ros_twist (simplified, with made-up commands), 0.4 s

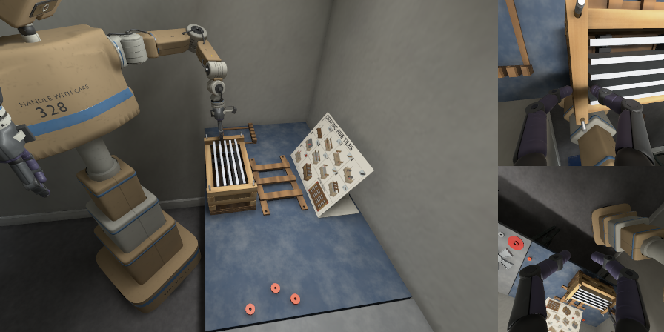R 389 -202 450, 0 0 -100, -97 23 0, 33, tips 0 -25 146, 0 24 146. L 274 472 159, 14 -11 -98, 72 -67 17, 27, tips 0 23 145, 0 -21 146. Base. Camera 945 -206 821, -43 60 -68, 80 60 2

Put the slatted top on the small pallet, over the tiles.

right_twist: {linear: {x: 0.000, y: 0.000, z: 0.000}, angular: {x: 0.00, y: 0.00, z: 0.00}}
right_gripper: {position: 0.033}
right_thumb: {thumb_x: 0.000, thumb_y: 0.000, thumb_z: 0.000}
right_index: {index_x: 0.000, index_y: 0.000, index_z: 0.000}
left_twist: {linear: {x: 0.000, y: 0.001, z: 0.098}, angular: {x: 0.00, y: 0.00, z: 0.00}}
left_gripper: {position: 0.031}
left_thumb: {thumb_x: 0.000, thumb_y: 0.003, thumb_z: 0.001}
left_index: {index_x: 0.000, index_y: -0.005, index_z: 0.003}
cmd_vel: {linear: {x: 0.000, y: 0.000}, angular: {z: 0.000}}
